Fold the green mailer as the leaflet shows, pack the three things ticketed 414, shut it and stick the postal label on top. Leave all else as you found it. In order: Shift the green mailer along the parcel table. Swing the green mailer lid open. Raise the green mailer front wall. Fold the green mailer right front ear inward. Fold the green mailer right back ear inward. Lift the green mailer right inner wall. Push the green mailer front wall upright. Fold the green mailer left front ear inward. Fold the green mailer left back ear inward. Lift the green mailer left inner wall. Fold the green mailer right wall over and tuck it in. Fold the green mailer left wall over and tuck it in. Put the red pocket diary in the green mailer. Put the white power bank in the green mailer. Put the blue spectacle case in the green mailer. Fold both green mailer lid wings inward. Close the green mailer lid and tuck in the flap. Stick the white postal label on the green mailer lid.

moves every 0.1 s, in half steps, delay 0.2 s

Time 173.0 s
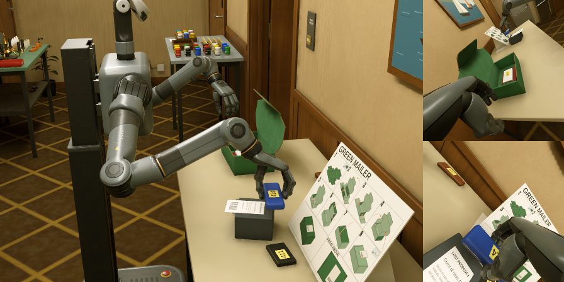C521 R544673584507598479600495508047t516509623i526573625m506572625r485571621e434657577 L512673772509599490439514578042t517482623i526424624m506424625r485424621e418671796

R488502610e525504502
R486504609t500522497
R487502607500496500500
R489502608
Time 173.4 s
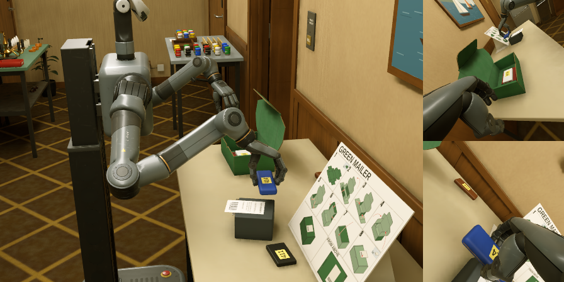C521 R541673608507598480599495509047t516509623i526573625m506572625r485571621e437659579 L512673772509599490439514578042t517482623i526424624m506424625r485424621e418671796

R489502608
R489502608502498501500
R488502610502496501500
R487502607
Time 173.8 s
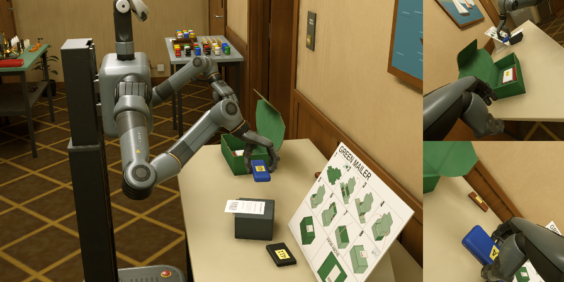C521 R539674631507598480599495511047t515509623i526572625m506572625r485571621e447661581 L512673772509599490439514578042t517482623i526424624m506424625r485424621e418671796

R486502609500496500500t502522498
R488504610
R489504608
R486502609502498501500
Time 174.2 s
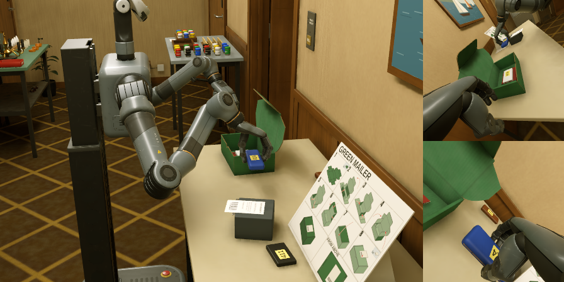C521 R536675655508598480599495513047t515509623i526572625m506572625r485571621e463665589 L512673772509599490439514578042t517482623i526424624m506424625r485424621e418671796

R487502607502496501500e563512576
R488502610502496501500e559508581
R488502610
R487502607502498501500
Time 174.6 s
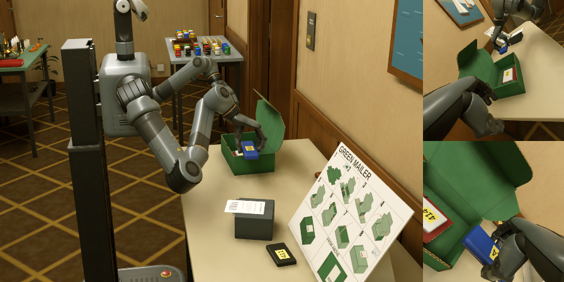C521 R533675678508598480599495515047t515509623i526572625m506572625r485571621e477669605 L512673772509599490439514578042t517482623i526424624m506424625r485424621e418671796

R487504607500496500500
R488504606500496500500
R489510595t503523498e523492577
R492520580502498501500
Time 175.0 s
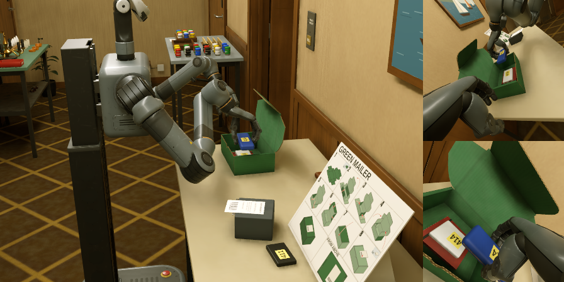C521 R531676702508598480598495517047t515509623i526572625m506572625r485571621e487670625 L512673772509599490439514578042t517482623i526424624m506424625r485424621e418671796

R498538550
R502556524
R504566506
R504566499
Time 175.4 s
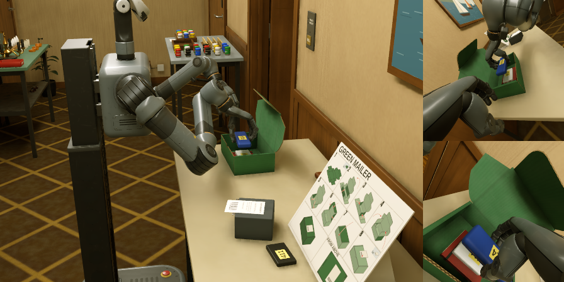C521 R530682717508598480598496518047t516509624i526572625m506572625r485571621e490669638 L512673772509599489439514578042t517482623i526424624m506424625r485424621e418671796

R503550499
R503528499
hold
Rt501517499i499491498m500495499r500498500
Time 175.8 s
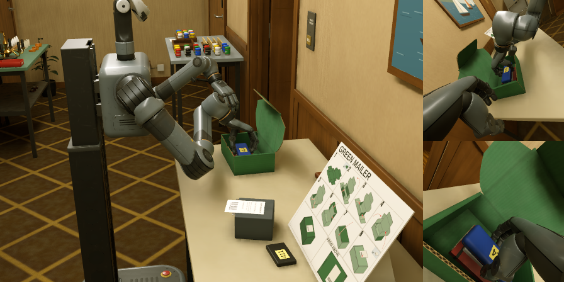C521 R530694717508598481598496518047t516509624i526572625m506572625r485571621e487672636 L512673772509599489439514578042t517482623i526424624m506424625r485424621e418671796

Rt500506500i500497500m500498500r500499500
Rt500499500i500501500m500501500r500501500
Rt500499500i500502500
Rt500499500i500503500m500502500r500502500
Rt500499500i500503500m500503500r500503500
R500504500t501496500i501509500m500507500r499508500
Rt501493500i502517500m500513500r499513500
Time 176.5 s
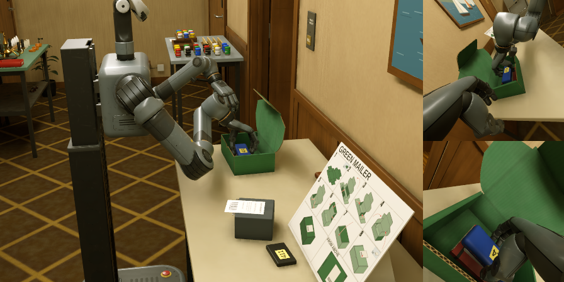C521 R530694717508598481598495518051t516506624i526573625m506573625r485572621e486672636 L512673772509599489439514578042t517482623i526424624m506424625r485424621e418671796

Rt501497500r499512500
Rt500501500i501505500
Rt500505500i500499500
Rt500505500
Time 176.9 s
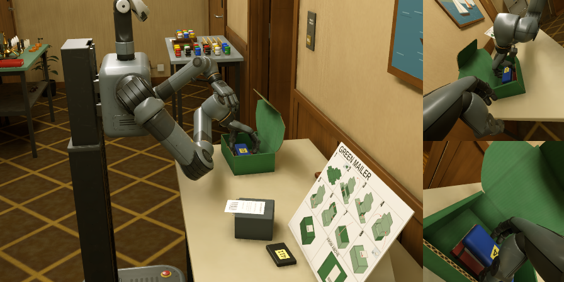C521 R531695717508598481598496518069t517501624i527588625m506585625r484585621e486673636 L512673772509599489439514578042t517482623i526424624m506424625r485424621e418671796

hold
Ri500499500
hold
hold
R500478500e510492501
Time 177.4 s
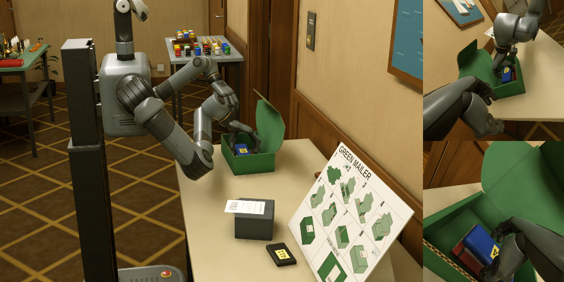C521 R530695717508598481598496518064t517506624i527587625m506587625r484587621e486672636 L512673772509599489439514578042t517482623i526424624m506424625r485424621e418671796

R498452499
R495432496
R489426494502498501500
R484438486509490503500
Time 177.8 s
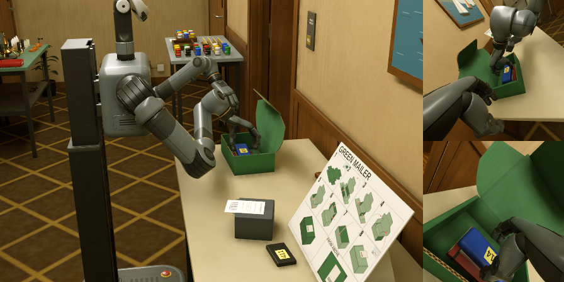C521 R530688717508598481598496518064t517506624i527587625m506587625r484587621e488671636 L512673772509599489439514578042t517482623i526424624m506424625r485424621e418671796

R479454476520482504500
R477466467526478505500
R479472468525478506500
R487484481515486505500
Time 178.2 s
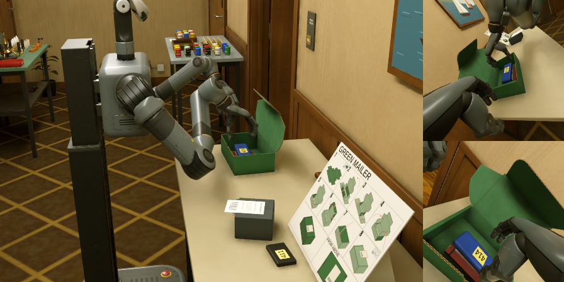C521 R526676714507599492596495527064t517506624i527587625m506587625r484587621e488671634 L512673772509599489439514578042t517482623i526424624m506424625r485424621e418671796

R496494494506496502500
R500500500
hold
hold
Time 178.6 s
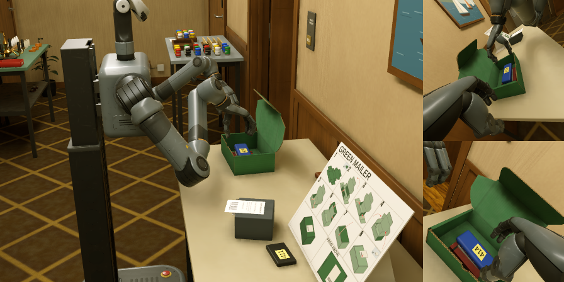C521 R524673711505600502594495534064t517506624i527587625m506587625r484587621e483673625 L512673772509599489439514578042t517482623i526424624m506424625r485424621e418671796

hold
hold
R502502501
hold
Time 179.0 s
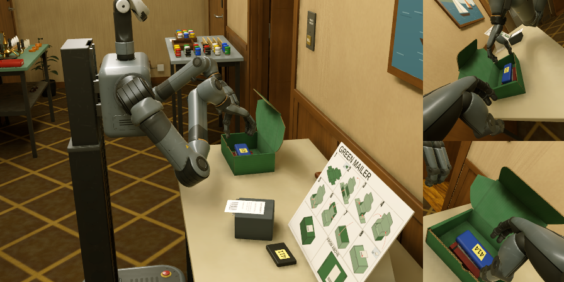C521 R524673711505600502594495534064t517506624i527587625m506587625r484587621e483673625 L512673772509599489439514578042t517482623i526424624m506424625r485424621e418671796

hold
hold
B496500500
B484500500
R496498499 B468500500
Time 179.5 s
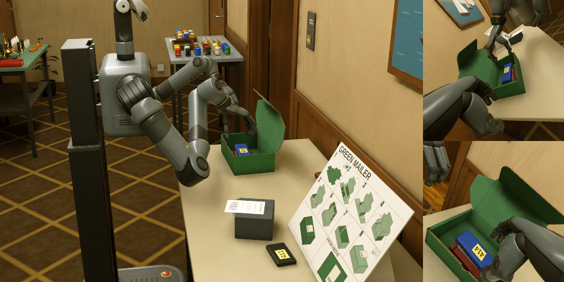C521 R524673711505600502594495534064t517506624i527587625m506587625r484587621e483673625 L512673772509599489439514578042t517482623i526424624m506424625r485424621e418671796

B455500500
B448500500
B448500500
B455500500
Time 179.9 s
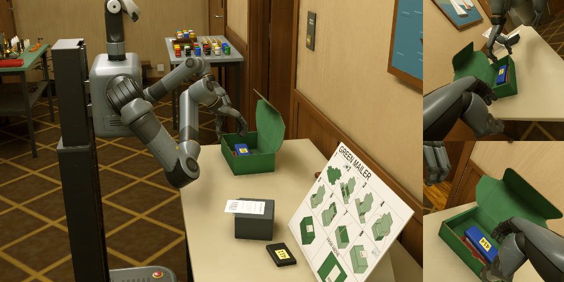C521 R513674709504600502594495534064t517506624i527587625m506587625r484587621e471673623 L501674770508599489439514578042t517482623i526424624m506424625r485424621e406671794

B468500500
B485500500
hold
hold
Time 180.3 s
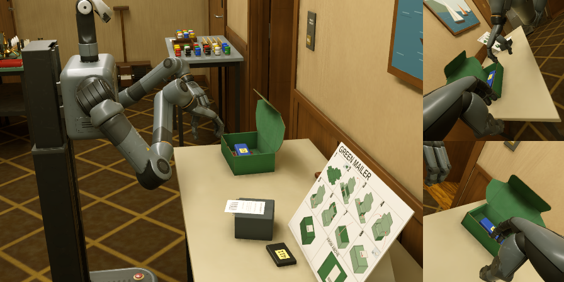C521 R492673706505600502594494534064t517506624i527587625m506587625r484587621e452674621 L480673768509599490439514578042t517482623i526424624m506424625r485424621e387671792

hold
hold
hold
hold
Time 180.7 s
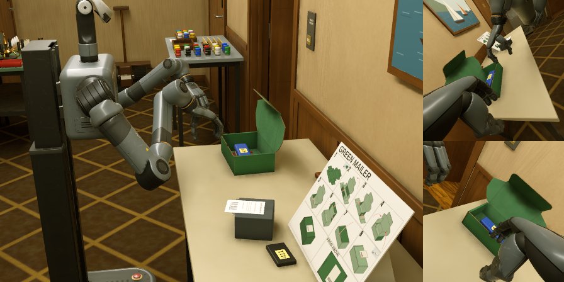C521 R493674706505600502594495534064t517506624i527587625m506587625r484587621e451673621 L481674768509599489439514578042t517482623i526424624m506424625r485424621e386671792

hold
hold
hold
R529482478508502503500t500501500i500498500m500498500r500498500 L523482506492488504500t500499500i500501500m500501500r500501500
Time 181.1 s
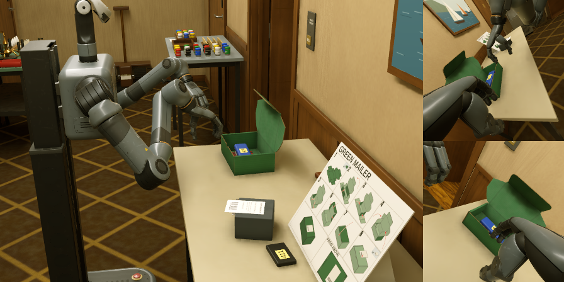C521 R493673706505600502594495534064t517506624i527587625m506587625r484587621e451673621 L480673768509599489439514578042t517482623i526424624m506424625r485424621e386671792

R558466458514504503500t500507500i499493500m500493500r501493500 L549466512485474506500t500497500
R572462448516504503500t500512500i499489500m500488500r501488500 L563460513485468508500t500493499i500503500m500502499
R572462448518504504500t500505500i500498500m500499500r501494500 L561462512484468509500t500501500i500501500m500501500
R570462450518504504500t500499500i500499500m500499500r500499500 L559460513482470509500t500502500
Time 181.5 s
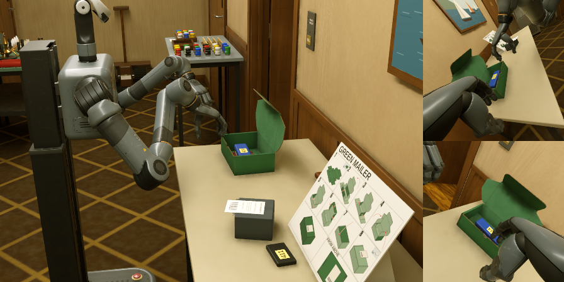C521 R498670702504600507594494532060t517508624i527584625m506584625r484585621e451673618 L485670769508599485432516572040t517481623i526424624m506425625r485424621e391670793

R570460450516504503500t500503500i500496500m500497500r500498500 L556460515483470507500m500499500
R570460450516504503500t500504500 L556460515485468508500
R570460450518504504500 L559462513485468508500
R570462450518504504500t500505499i500497499m500498499 L559462513483468507500
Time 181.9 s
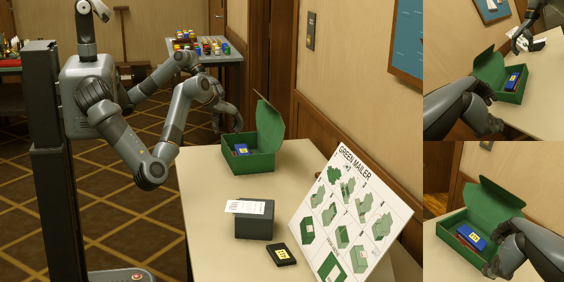C521 R514661692501598519595493529048t517514624i526578625m506579625r485578621e452671614 L498661771505597474417518552039t517481623i526426624m506425624r485424621e402668794

R570462450516504503500t501512498i499493499m500496499r500499500 L559460513483468507500
R570460450516504503500t500501500i500501500m500499500 L557460513485470508500
R570460450516506503500t500497501m500501501 L556462515485470508500
R572460450518506504500 L556462515483468507500e549482491
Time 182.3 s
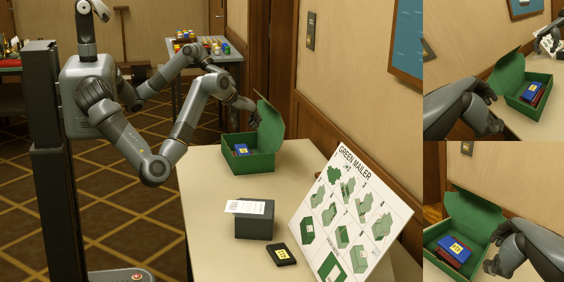C521 R529653681498595532596493526035t517522623i526572624m506574624r485576621e455668613 L511653774507593464406517528039t517481623i526426624m506425624r485424621e413664795

R570462450518504504500m500501500 L557462513483468507500
R570462448516504503500 L558462511485468508500
R568466453516506503500 L556466508485470508500
R561476468515506505500 L554476501485472508500
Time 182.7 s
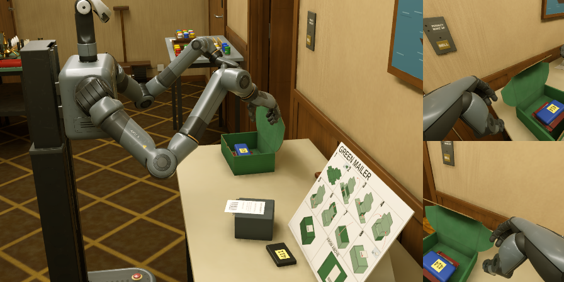C521 R544644671496590544597494522039t517519624i526575624m506575625r485575621e461662613 L524644777510589455401513504039t517481623i526426624m506425624r485424621e423659794

R553490486513504506500 L553490493486474510500
R544512515505502510500 L553512475491484514500
R535534541499502516500 L551532460496494518500
R526550560497502520500 L548548451497498520500
